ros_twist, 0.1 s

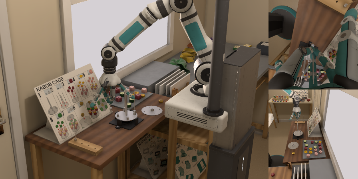R 463 225 1049, 0 1 -100, 85 -52 0, 0, tips 0 -7 147, 107 -35 135, 5 6 149, -6 8 147, -108 -35 134. Base. Camera -640 1687 1918, 50 -76 -41, -84 -55 0

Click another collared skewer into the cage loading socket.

twist: {linear: {x: -0.058, y: -0.230, z: 0.015}, angular: {x: -0.06, y: -0.03, z: -0.62}}
gripper: {position: 0.000}
thumb: {thumb_x: 0.000, thumb_y: 0.000, thumb_z: 0.000}
index: {index_x: 0.000, index_y: 0.000, index_z: 0.000}
middle: {middle_x: 0.000, middle_y: 0.000, middle_z: 0.000}
ring: {ring_x: 0.000, ring_y: 0.000, ring_z: 0.000}
little: {little_x: 0.000, little_y: 0.000, little_z: 0.000}
cmd_vel: {linear: {x: 0.000, y: 0.000}, angular: {z: 0.00}}
